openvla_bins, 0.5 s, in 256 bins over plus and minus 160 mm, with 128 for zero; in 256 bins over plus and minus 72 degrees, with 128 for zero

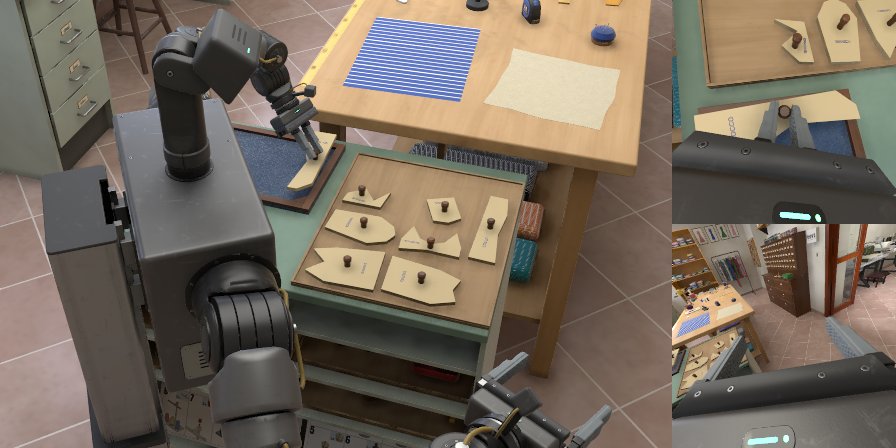R 277 204 1055, 70 -34 63, 71 45 -55, 110. L -53 -177 2083, 51 84 19, -63 51 -59, 17. Base. Camera 2087, 0 -76 -65

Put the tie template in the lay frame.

128 128 128 128 128 128 255 126 139 138 128 130 129 1 128 128 128
